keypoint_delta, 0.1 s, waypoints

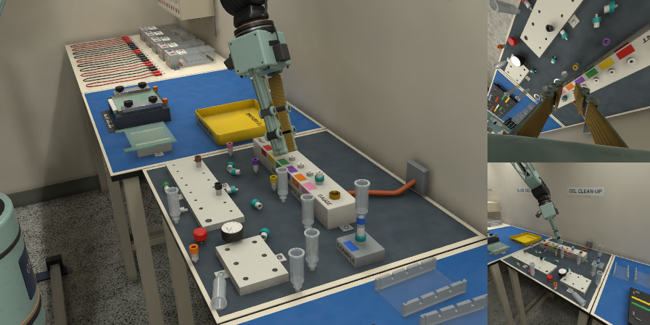R 53 480 1079, 19 90 -39, 50 26 83, 32. Base. Camera 600, -3 44 90, 100 7 0

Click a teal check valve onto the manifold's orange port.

R468490503518521542463514558 B500500500
